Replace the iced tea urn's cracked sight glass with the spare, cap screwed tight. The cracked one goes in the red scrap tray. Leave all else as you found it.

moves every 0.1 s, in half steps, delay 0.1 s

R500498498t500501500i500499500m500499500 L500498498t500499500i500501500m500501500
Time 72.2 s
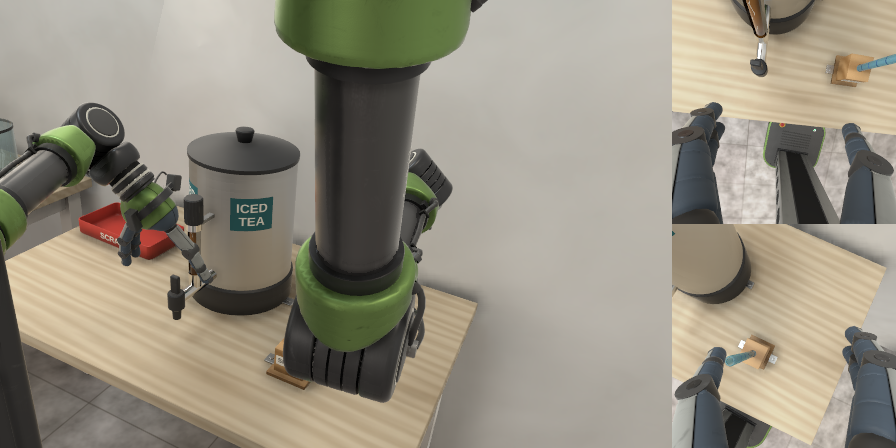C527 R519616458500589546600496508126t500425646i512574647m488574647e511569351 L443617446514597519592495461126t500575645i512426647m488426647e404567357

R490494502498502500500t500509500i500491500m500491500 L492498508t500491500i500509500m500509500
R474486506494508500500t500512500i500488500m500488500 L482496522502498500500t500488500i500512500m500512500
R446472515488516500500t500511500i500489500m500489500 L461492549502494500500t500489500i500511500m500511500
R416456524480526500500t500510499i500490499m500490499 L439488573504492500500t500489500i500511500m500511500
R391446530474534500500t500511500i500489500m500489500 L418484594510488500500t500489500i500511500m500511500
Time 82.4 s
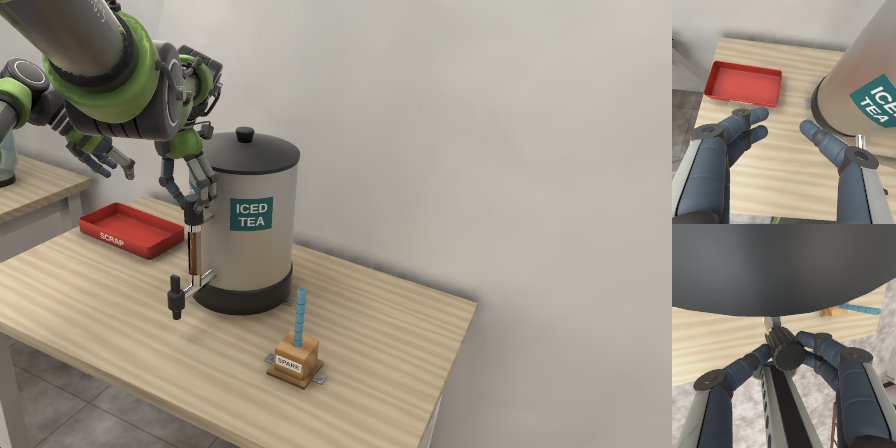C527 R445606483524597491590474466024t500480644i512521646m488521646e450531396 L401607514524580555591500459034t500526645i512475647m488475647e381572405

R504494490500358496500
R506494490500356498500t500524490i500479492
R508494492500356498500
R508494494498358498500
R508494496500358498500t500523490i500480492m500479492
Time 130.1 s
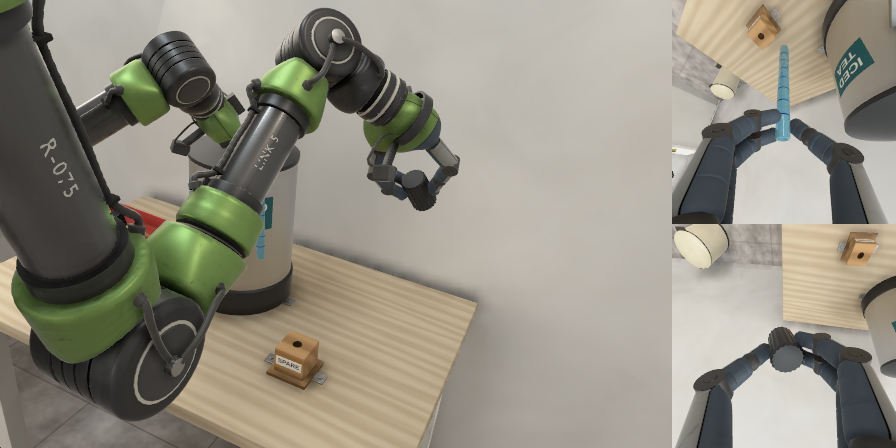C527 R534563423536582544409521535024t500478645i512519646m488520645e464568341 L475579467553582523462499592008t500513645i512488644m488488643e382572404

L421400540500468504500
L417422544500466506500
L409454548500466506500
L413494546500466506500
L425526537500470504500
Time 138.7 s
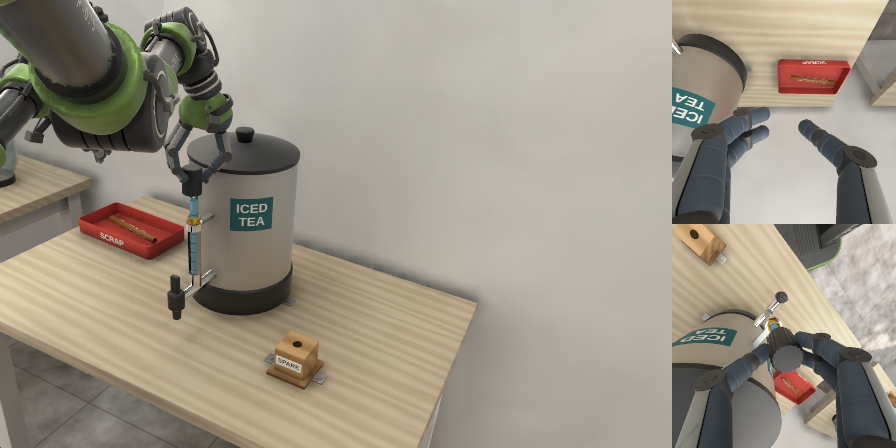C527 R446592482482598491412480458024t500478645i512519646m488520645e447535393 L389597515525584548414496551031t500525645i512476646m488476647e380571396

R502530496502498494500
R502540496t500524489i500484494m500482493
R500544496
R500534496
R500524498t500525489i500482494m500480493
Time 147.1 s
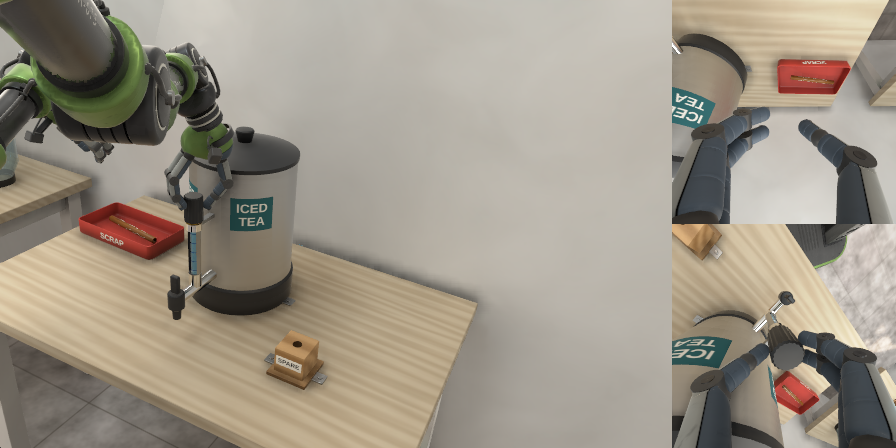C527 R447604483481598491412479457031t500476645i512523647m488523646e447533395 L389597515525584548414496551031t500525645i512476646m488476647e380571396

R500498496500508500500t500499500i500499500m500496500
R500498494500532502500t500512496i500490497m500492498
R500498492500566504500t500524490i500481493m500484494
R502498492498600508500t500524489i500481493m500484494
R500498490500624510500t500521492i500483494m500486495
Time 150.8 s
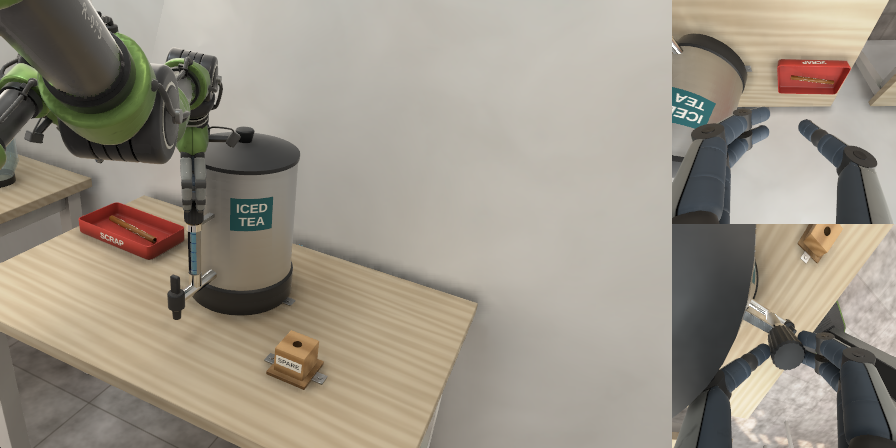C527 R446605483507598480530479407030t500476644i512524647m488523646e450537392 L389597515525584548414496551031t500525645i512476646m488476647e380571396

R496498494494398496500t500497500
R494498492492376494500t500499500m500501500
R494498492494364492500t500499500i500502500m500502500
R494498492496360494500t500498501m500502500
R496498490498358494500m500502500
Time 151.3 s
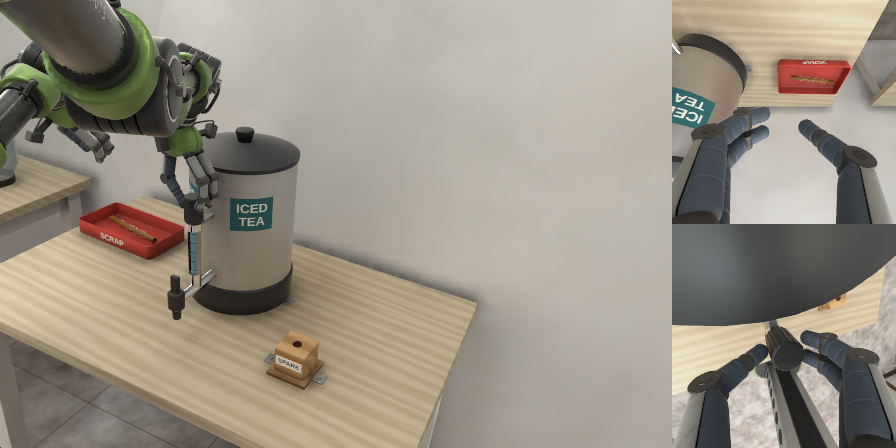C527 R446605483527596490590472467036t500473645i512527647m488526646e449530397 L389597515525584548414496551031t500525645i512476646m488476647e380571396

R498498490500358494500t500498501i500501500
R500498490500358496500m500501500
R502498490500360498500t500499500
R504498490500360500500
R504498490500360500500
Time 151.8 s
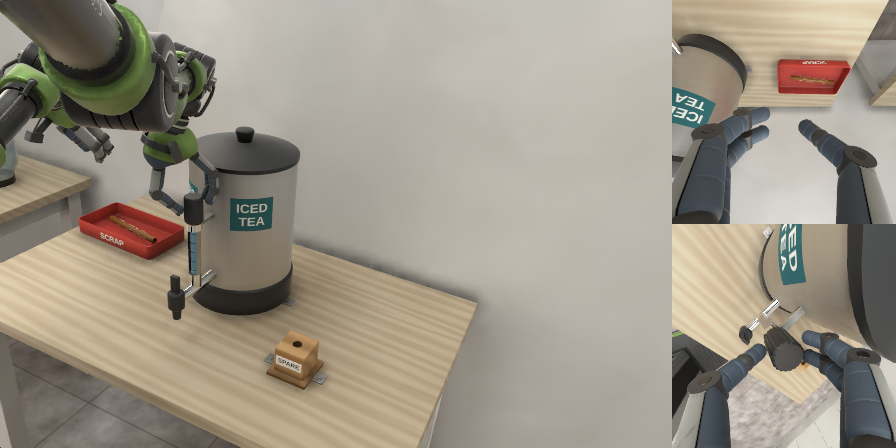C527 R446605482523595521571469563039t500471645i512528647m488527646e449531396 L389597515525584548414496551031t500525645i512476646m488476647e380571396

R506498492500360500500
R506498494500360500500
R506498496498360500500
R504498496498358500500
R504498498496358498500
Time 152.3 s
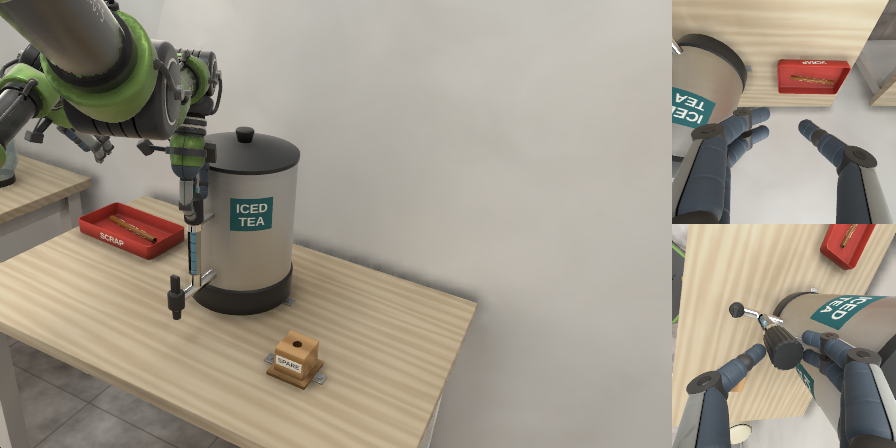C527 R446605482492595530478469592039t500471645i512528647m488527646e449531396 L389597515525584548414496551031t500525645i512476646m488476647e380571396

R504498500496358496500
R502496502496358494500
R500496500496358492500
R500496500498360490500
R500498500498362490500
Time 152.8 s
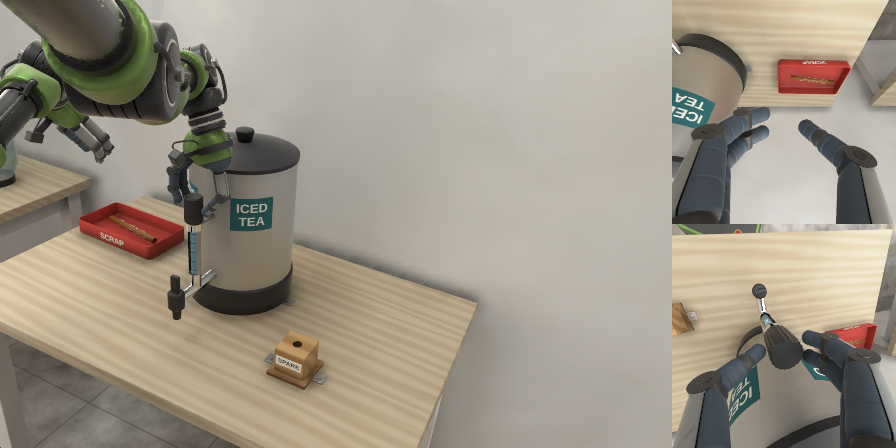C527 R447605483474596510410473534039t500471645i512528647m488528646e449528399 L389597515525584548414496551031t500525645i512476646m488476647e380571396

R500498500500374490500
R498498500502392490500
R500498498504430494500
hold
hold
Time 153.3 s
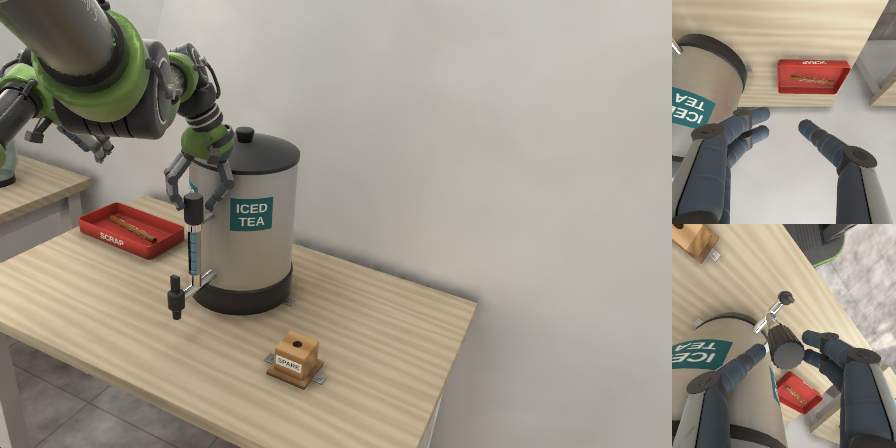C527 R447605483481598491412479458039t500471645i512528647m488528646e447532396 L389597515525584548414496551031t500525645i512476646m488476647e380571396

hold
hold
Rt500505500i500495500m500496500
hold
R498496498498502500500t500505500i500495500m500496500
Rt500505500i500495500m500496500
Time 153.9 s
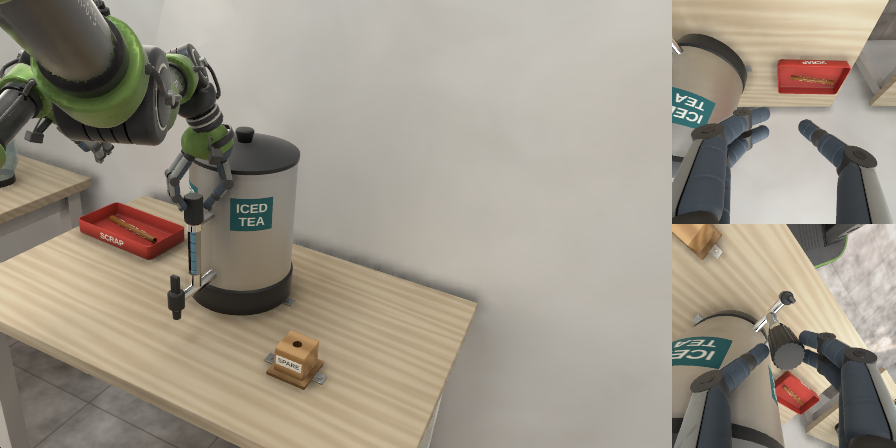C527 R447605483481598491412479457032t500475645i512524647m488524646e447533395 L389597515525584548414496551031t500525645i512476646m488476647e380571396

Ri500499499m500496500
R500498494500506500500t500499500m500496501
R500498494500532502500t500512496i500489497m500492498
R500500492498566504500t500522491i500481494m500486495
R502500492498600508500t500523490m500486494
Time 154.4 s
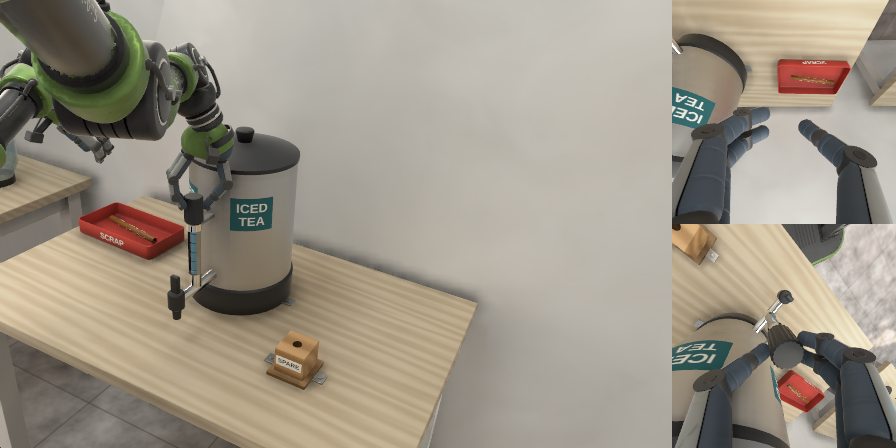C527 R447605483479598493408478467027t500477645i512522646m488521647e447532395 L389597515525584548414496551031t500525645i512476646m488476647e380571396

R500498490500624510500
R498498488502636510500t500523490i500481493m500485494
R496498488502640510500t500525489i500478492m500483493
R494498488504642508500t500527487i500476491m500481492
R492496490504642506500
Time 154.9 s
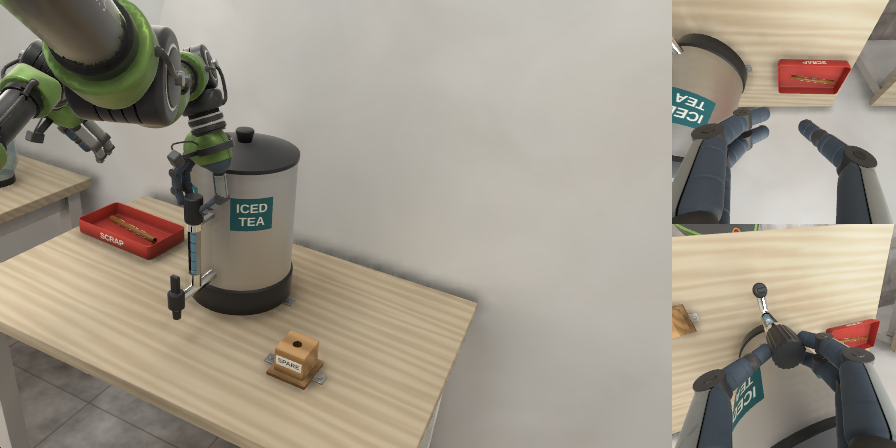C527 R447605482477596517421472555025t500479644i512522647m488520646e449529398 L390597515525584548414496551031t500525645i512476646m488476647e380571396

R488496492504642504500i500475490
R488496496502642504500t500527488i500474490m500480492
R488496498502640504500t500528487i500474489m500479491
R488496500502640502500i500473489
R488496504504642502500
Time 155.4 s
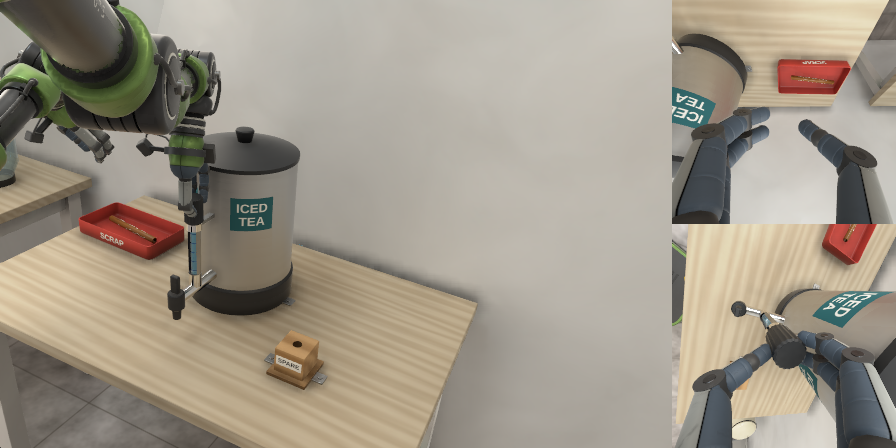C527 R447605481504595529511470595025t500480644i512523647m488520646e449531397 L390597515525584548414496551031t500525645i512476646m488476647e380571396

R488496506504642500500
R490496508504642502500
R492496510504642502500
R496496510504642504500
R498496510502642504500
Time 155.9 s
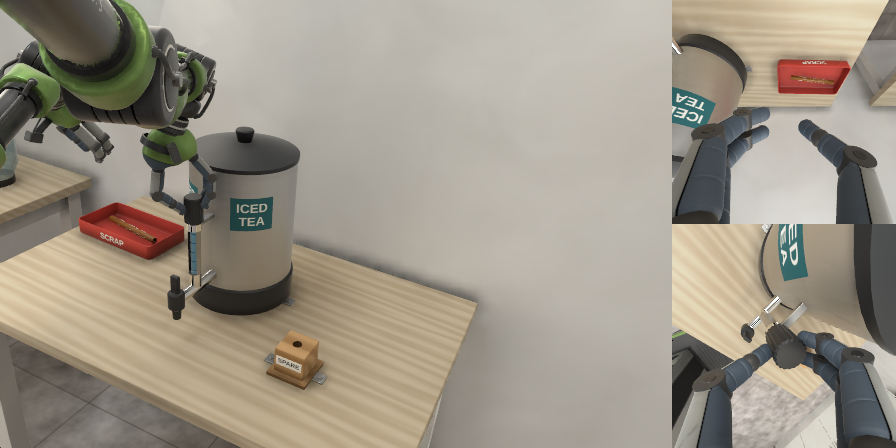C527 R445605482529595510589470535025t500480644i512523647m488520646e449529398 L389597515525584548414496551031t500525645i512476646m488476647e380571396

R502496510504642506500
R504496510506642506500
R506496508508642506500
R508496506508640506500
R508496504510628506500
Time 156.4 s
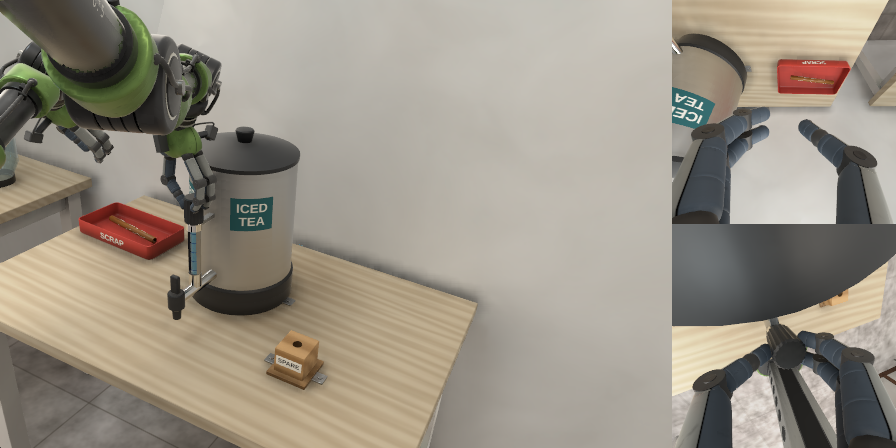C527 R445605483519597482574474438024t500480644i512523647m488520646e450531397 L389597515525584548414496551031t500525645i512476646m488476647e380571396

R508496502510608504500
R506496500508570502500
R504496500506536500500
hold
R502496500502502498500
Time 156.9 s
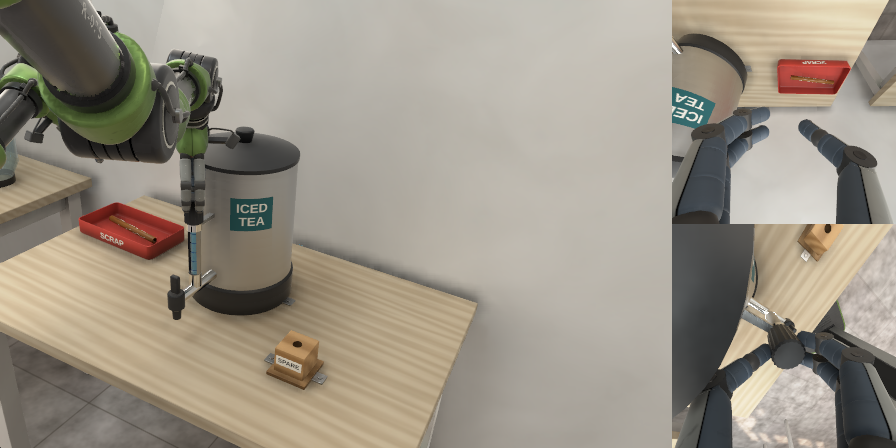C527 R445605483504598479524479405024t500479644i512522646m488519646e450537392 L389597515525584548414496551031t500525645i512476646m488476647e380571396

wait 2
Rt500521492i500480493m500484494
Rt500507498i500493498m500494498
Rt500499500i500501500m500501500
Rt500498500i500502500m500502500
Rt500497500i500503500m500503500
Rt500497500i500503500m500503500
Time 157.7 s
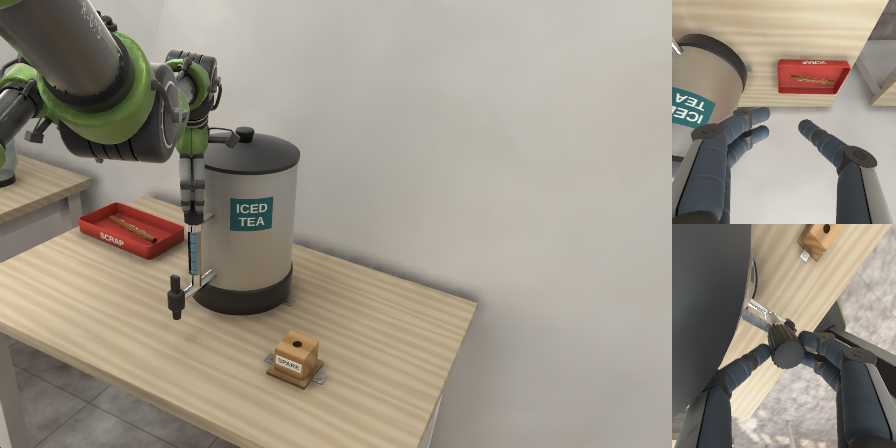C527 R445605483505598479524479405029t500477644i512524647m488522646e450537392 L389597515525584548414496551031t500525645i512476646m488476647e380571396

Rt500492500i500507500m500509500
R502498496t500493501m500510500
Ri500504500
Rt500497501m500503501
R500496496500494500500t500497501m500500501
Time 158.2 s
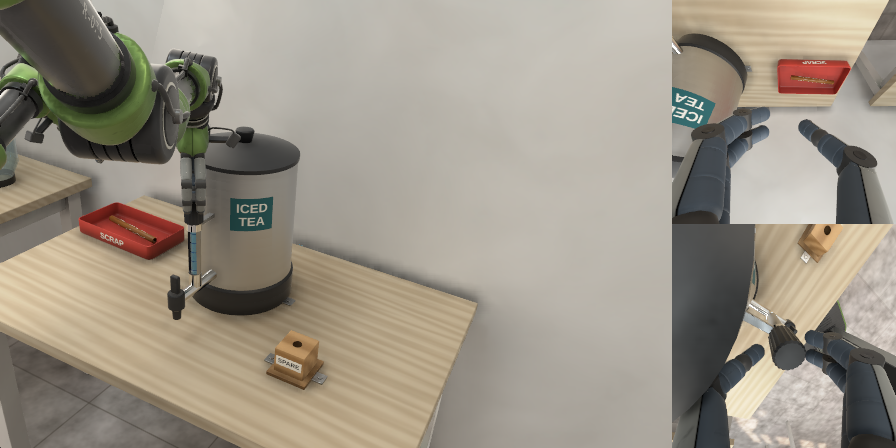C527 R446605483505598480525479405045t500469645i512531647m488532646e450537392 L389597515525584548414496551031t500525645i512476646m488476647e380571396

R498498496498466500500
R496498496496432498500t500499500
R496498496494398496500m500499500
R496498494494376494500
R494498492494364492500
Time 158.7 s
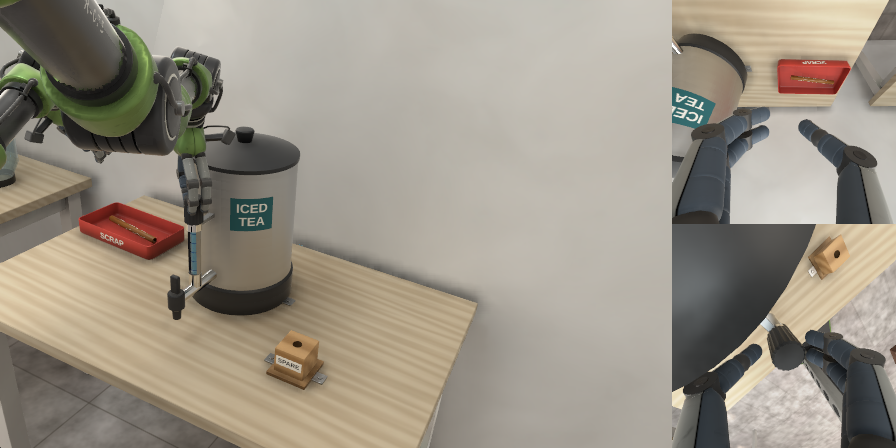C527 R446605483513597481554476419048t500467646i512531647m488532647e450534394 L389597515525584548414496551031t500525645i512476646m488476647e380571396

R494498492496360492500
R496498492498358494500
R498496490500358494500
R500498490500360496500
R502498490500360498500
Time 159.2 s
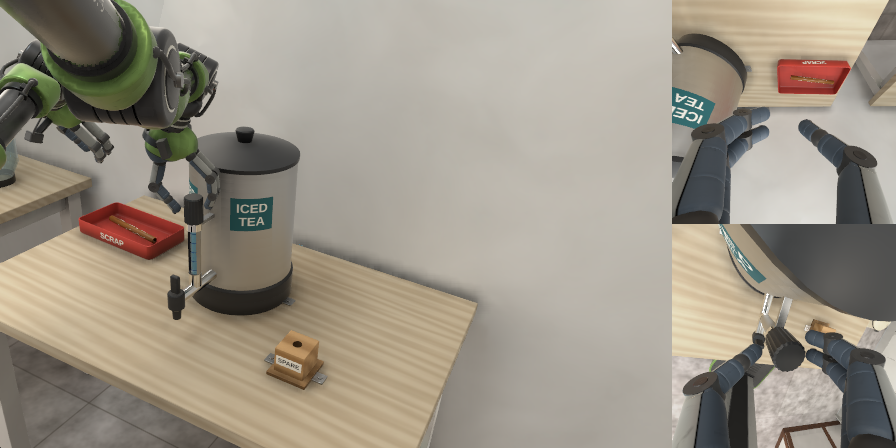C527 R445605483530595506593469518048t500467646i512531647m488532647e449530397 L389597515525584548414496551031t500525645i512476646m488476647e380571396

R504498490500360500500
R506498490500358500500
R506498492500360500500
R506496494500360500500
R504498496498360500500
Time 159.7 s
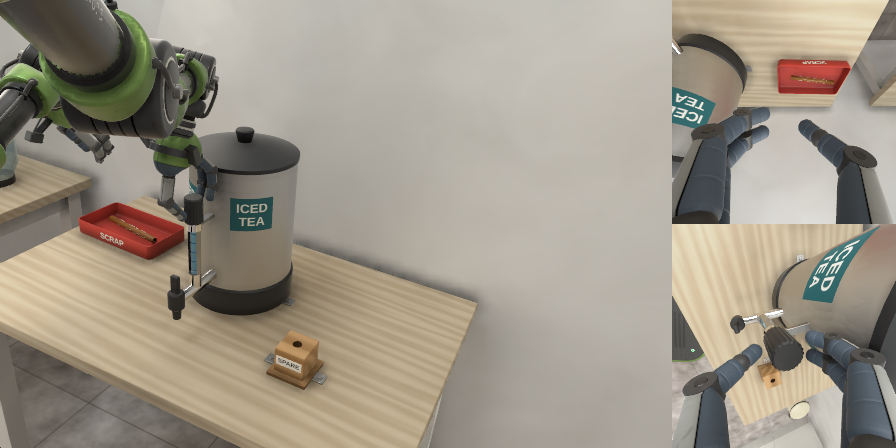C527 R446605482512595529538468587048t500467646i512531647m488532647e449532396 L389597515525584548414496551031t500525645i512476646m488476647e380571396

R504498496498358498500
R504498498498358498500
R504498498496358496500
R504496500494360494500
R502496500494360492500
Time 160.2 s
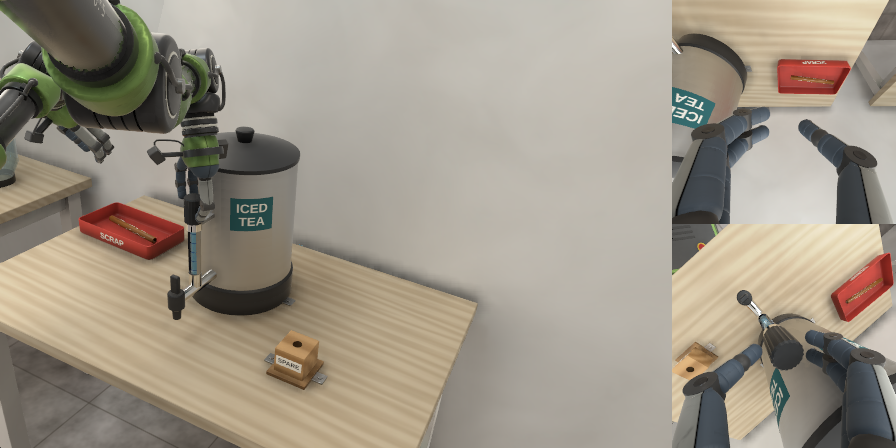C527 R447605482481595524441470575048t500467646i512531647m488532647e449530397 L389597515525584548414496551031t500525645i512476646m488476647e380571396

R500496502496358490500
R498498502500360490500
R498498500502374490500
R498498498502394492500
R500498498502432494500
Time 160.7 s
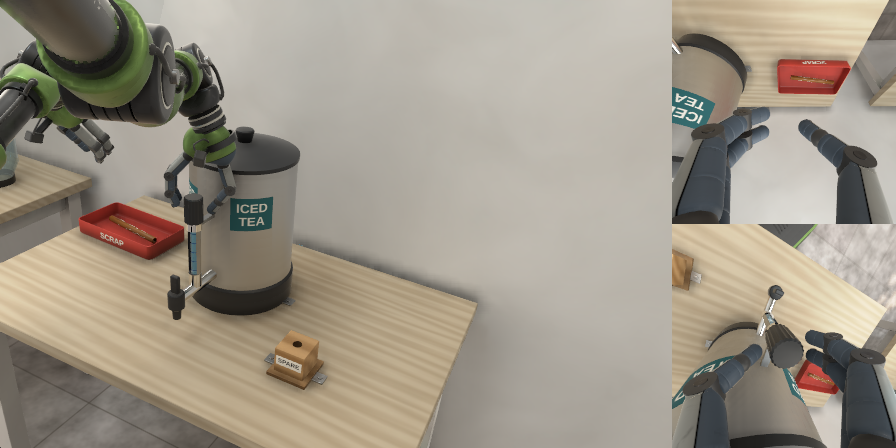C527 R447605483477597496404476485048t500467646i512531647m488532647e447529397 L389597515525584548414496551031t500525645i512476646m488476647e380571396

R500498496502466496500
hold
hold
Rt500501500
Rt500505500i500496500m500495500
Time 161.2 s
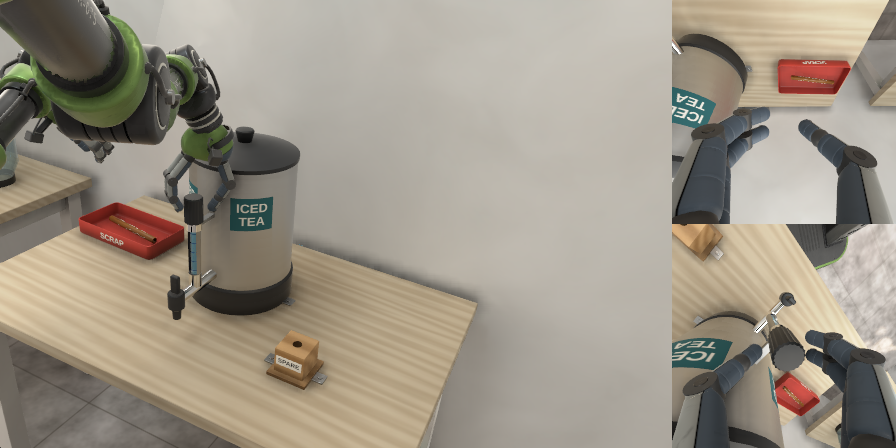C527 R447605483482598491412479456047t500467646i512531647m488532647e447533395 L390597515525584548414496551031t500525645i512476646m488476647e380571396

Rt500512500i500488500m500487500
Rt500504499i500497499m500496499
R498498498498502500500t500515495i500488497m500488497
Rt500526489i500479493m500479493
R500498496t500533484i500472490m500473490
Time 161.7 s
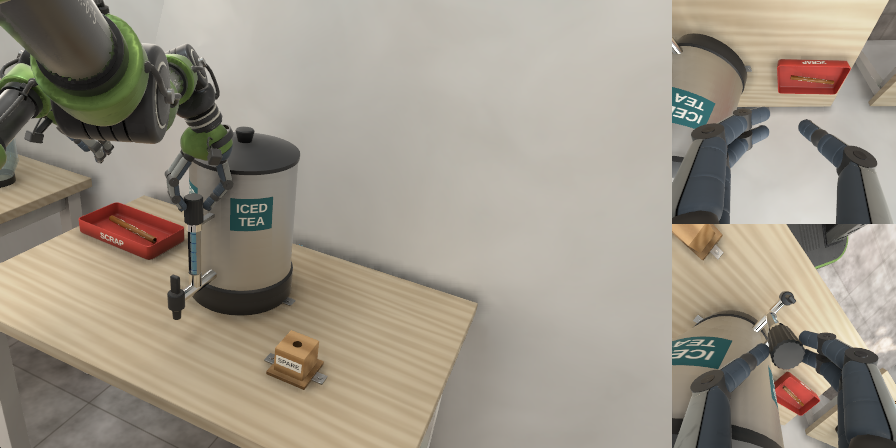C527 R447605483482598491412480457030t500477644i512524646m488523646e447533395 L389597515525584548414496551031t500525645i512476646m488476647e380571396

R500496496500506502500t500525489i500478493m500480493
R500496494500532504500t500522491i500480494m500483494
R500496494500562506500t500525489i500478492m500480492
R500498492498594508500t500524489
R498498492500616508500t500522491i500480493m500482494
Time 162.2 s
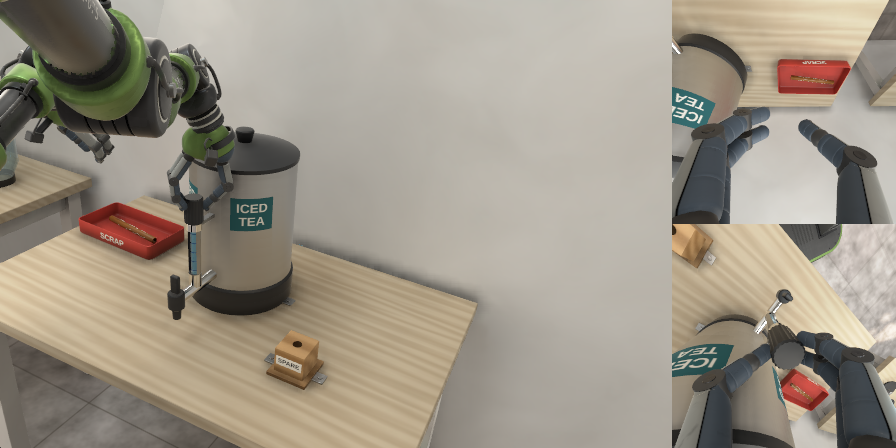C527 R447605483479597494407478472024t500480644i512522646m488520646e447531396 L390597515525584548414496551031t500525645i512476646m488476647e380571396

R498498490500630510500t500525489i500478491m500480492
R496498490502634508500t500528487i500475490m500477491
R494498492504634508500t500529486i500474489m500476490
R492498492504634508500
R490498494504634506500t500528486m500477490
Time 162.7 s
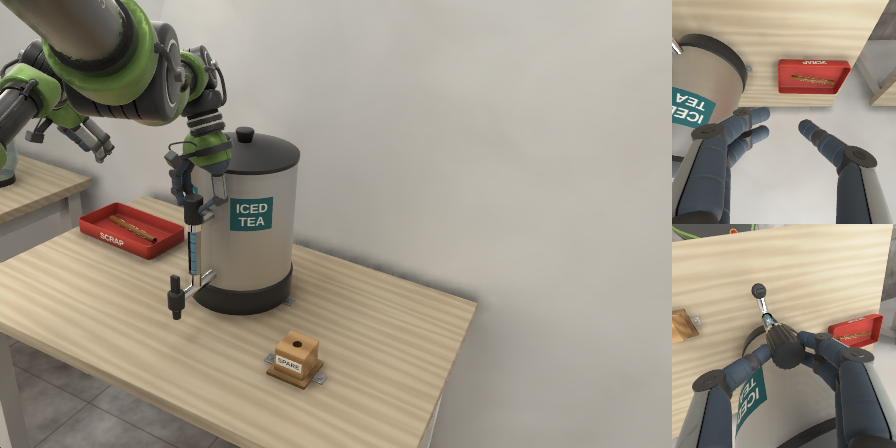C527 R447605482479596517424472558024t500480643i512522646m488520646e449528398 L390597515525584548414496551031t500525645i512476646m488476647e380571396

R490496496504632504500
R488496498504632502500
R488496500504634502500
R488496502504634502500
R488496504504634502500t500528487m500475489
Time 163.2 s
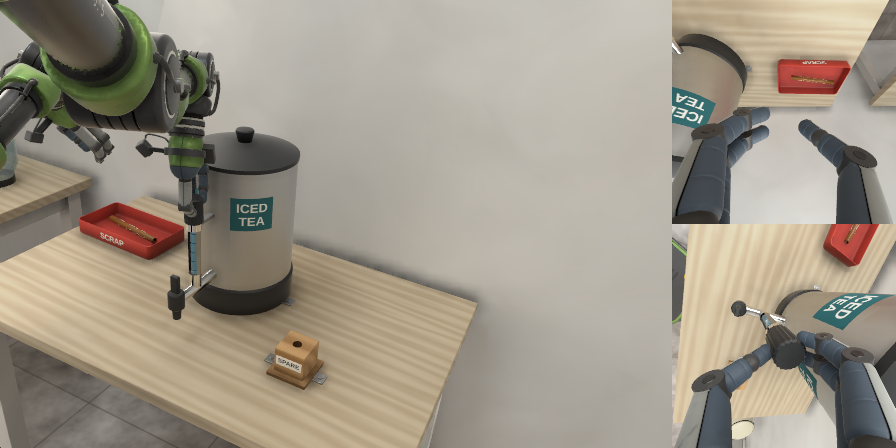C527 R446605481504595530509470595024t500480643i512522646m488520646e449530397 L389597515525584548414496551031t500525645i512476646m488476647e380571396

R490496506504634502500
R492496508504634502500
R494496510504634502500
R496496510504634502500
R498496510504634504500
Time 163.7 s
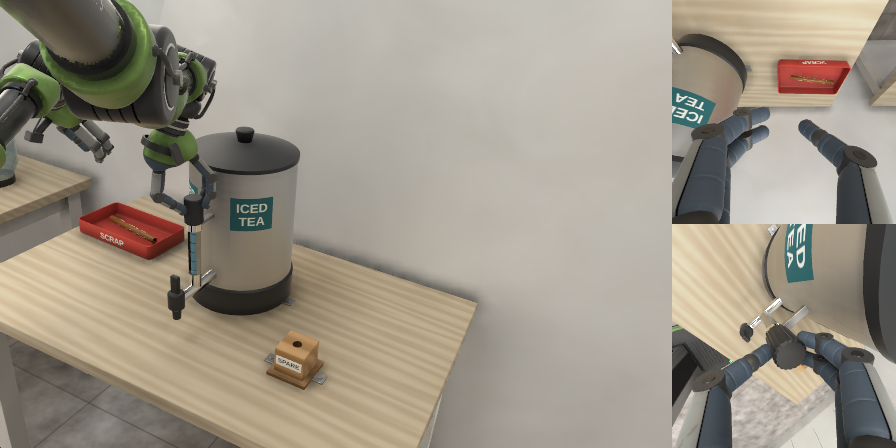C527 R445606482528595512585470542024t500480643i512522646m488521646e449528398 L389597515525584548414496551031t500525645i512476646m488476647e380571396

R500496510504634504500t500527488i500473488
R502496508504634506500
R504496508506632506500
R504496506508620506500
R504496504508602504500
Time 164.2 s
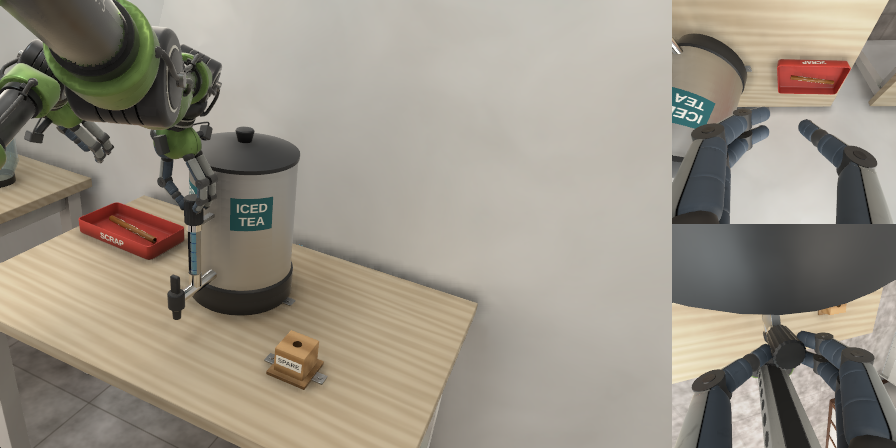C527 R445606483522596485582473449024t500480643i512522646m488521646e450530397 L389597515525584548414496551031t500525645i512476646m488476647e380571396

R502496502506568502500
hold
hold
hold
hold
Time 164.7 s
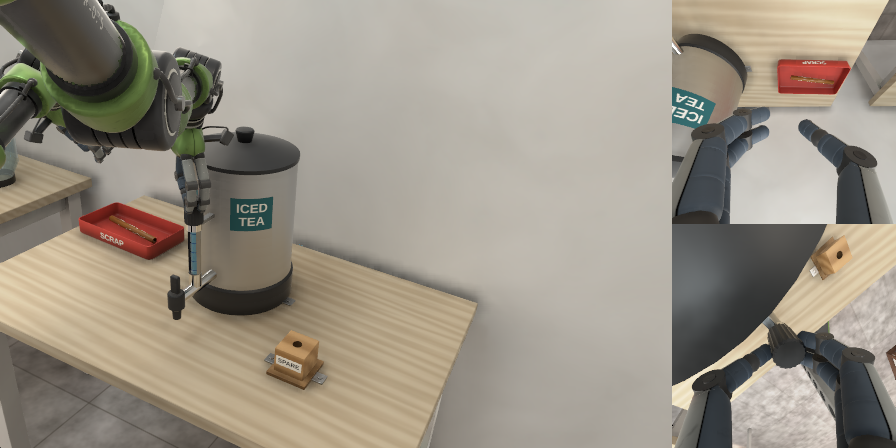C527 R445606483511597480551477417024t500480643i512522646m488520646e450534394 L389597515525584548414496551031t500525645i512476646m488476647e380571396

Rt500520492i500479492m500482493
Rt500507498i500493498m500493498
Rt500499500i500501500m500501500
Rt500498500i500502500m500501500
Rt500497500i500503500m500502500
Rt500496500i500503500m500503500
Rt500491501i500506499m500508499
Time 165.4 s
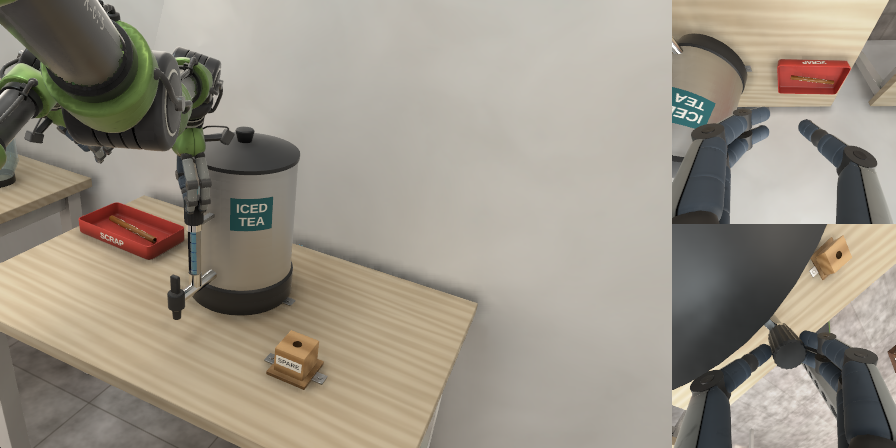C527 R445605483511597480549477416029t500478643i512525647m488523647e450534394 L389597515525584548414496551031t500525645i512476646m488476647e380571396

Rt500493502i500505500m500509500
Rt500494502m500507500
R500498496m500502500
R500496496
R500488494t500499500
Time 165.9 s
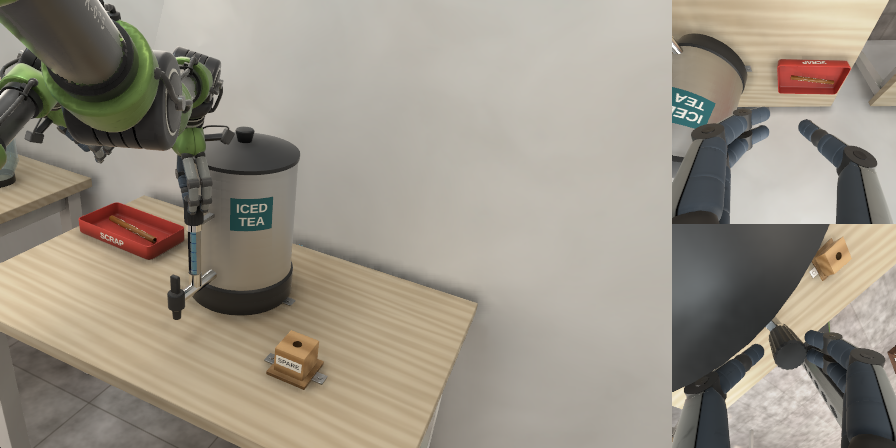C527 R445605484511597480550477416045t500469645i512531647m488532647e450534394 L389597515525584548414496551031t500525645i512476646m488476647e380571396

R498476492m500499500
R496454486500502500500
R492434478502508500500
R487414462506518504500
R487410442512526508500
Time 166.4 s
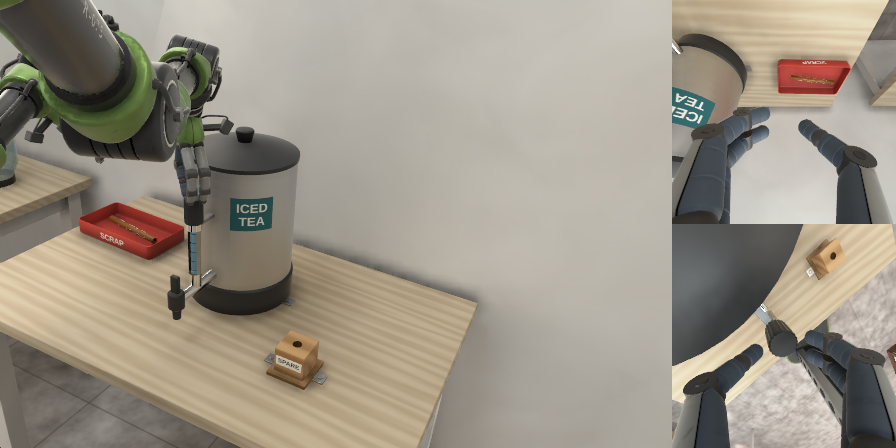C527 R445599482511597480548477415046t500468645i512531647m488531646e450537391 L389597515525584548414496551031t500525645i512476646m488476647e380571396

R499422422524526512500
R516442410538520513500
R542468407556504513500
R566488415570490507500
R583504424578486499500
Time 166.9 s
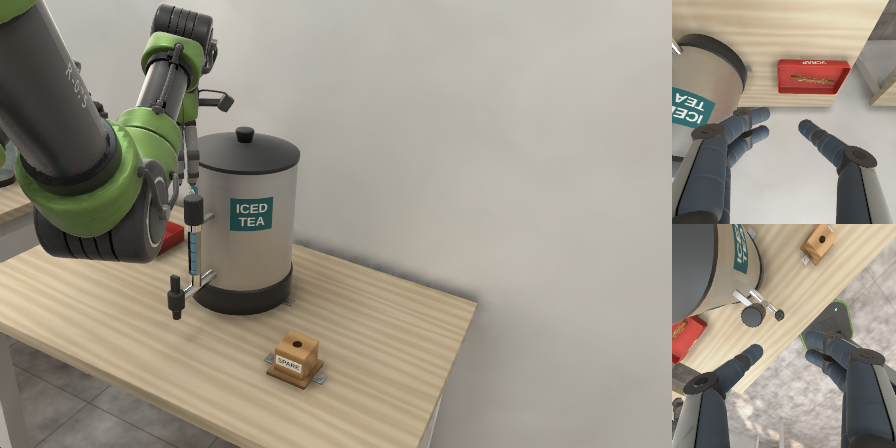C527 R446584468501600502536501407046t500468645i512531647m488531646e452557369 L389597515525584548414496551031t500525645i512476646m488476647e380571396

R589514436578490491500
R575518453566498489500
R559516469550502489500
R536510483530504493500
hold
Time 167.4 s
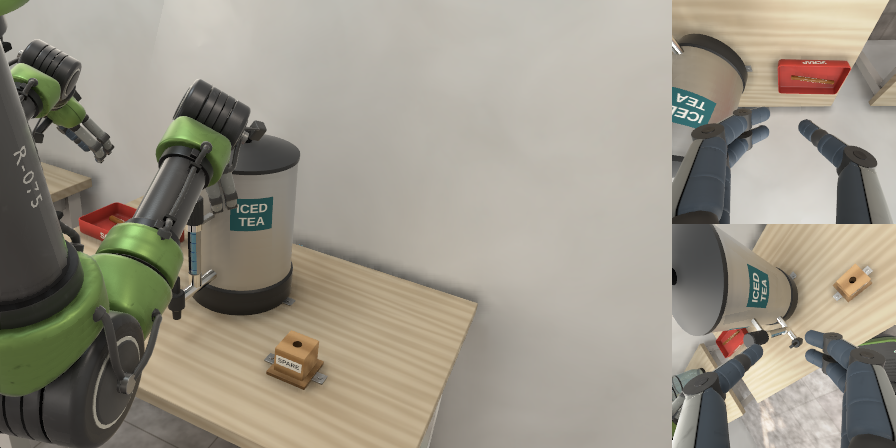C527 R463586456504584554543547423046t500468645i512531647m488531646e454571330 L389597515525584548414496551031t500525645i512476646m488476647e380571396

R506502498504502498500
hold
hold
R498500496
hold
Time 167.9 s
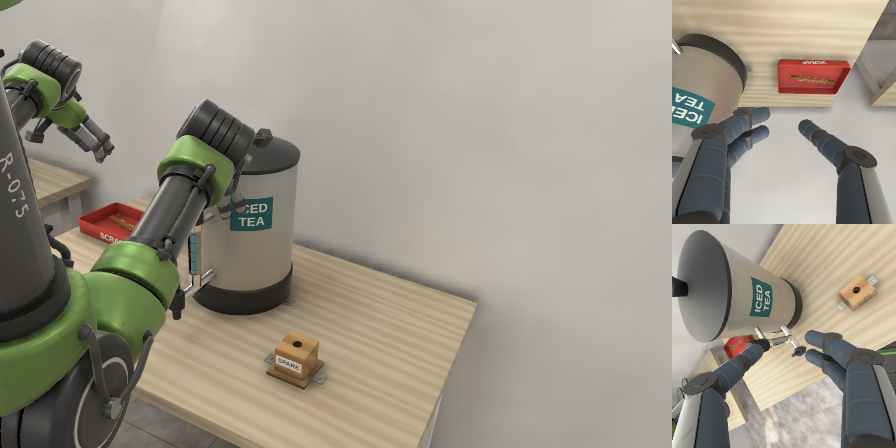C527 R465586456506582557543549424046t500468645i512531647m488531646e454571329 L390597515525584548414496551031t500525645i512476646m488476647e380571396

hold
hold
hold
hold
R500498496
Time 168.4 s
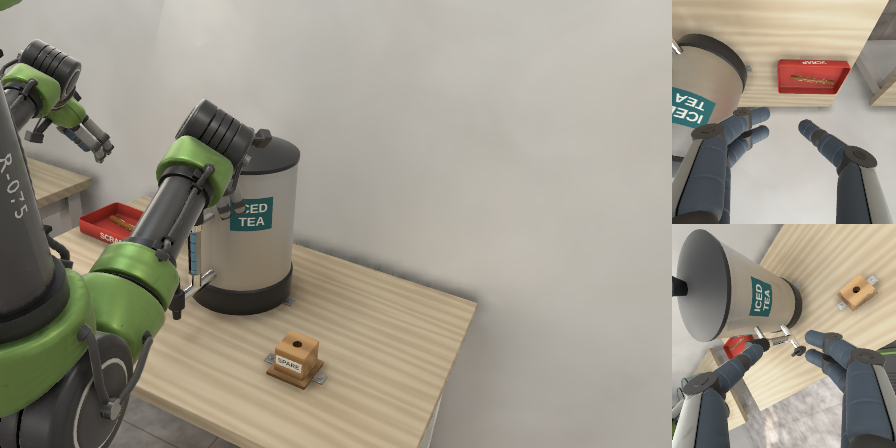C527 R465586456506582557543549424046t500468645i512531647m488531646e454571329 L389597515525584548414496551031t500525645i512476646m488476647e380571396

hold
hold
hold
hold
hold
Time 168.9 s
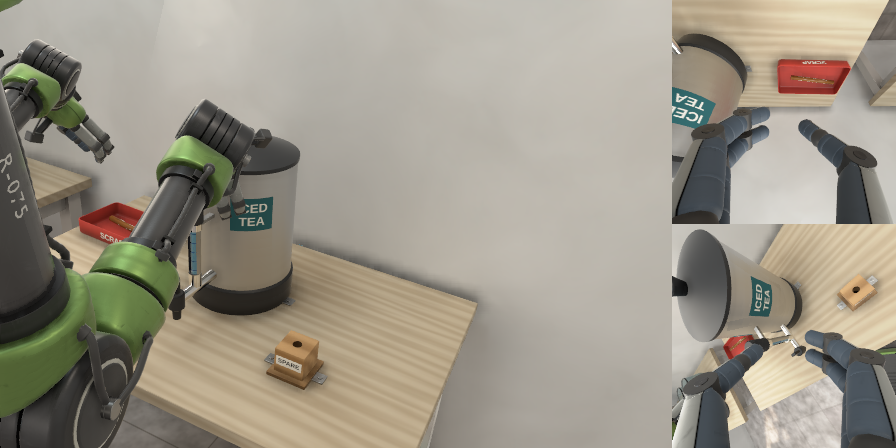C527 R465586456506582557543549424046t500468645i512531647m488531646e454571329 L389597515525584548414496551031t500525645i512476646m488476647e380571396

done
